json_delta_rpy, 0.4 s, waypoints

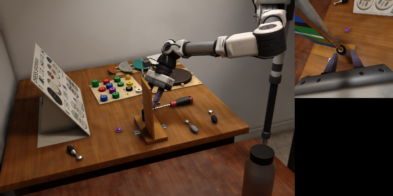R 753 226 79, 46 40 -79, 66 -75 0, 41. Base. Camera 720 1257 659, 3 -88 -48, -100 0 -7

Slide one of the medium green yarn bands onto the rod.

{"arm": {"position": {"x": 83.7, "y": -117.2, "z": -4.3}, "rotation": {"roll": 0.0, "pitch": 0.4, "yaw": -7.8}}, "base": {"forward": 0.1, "left": 0.0, "turn_left": 0.0}}
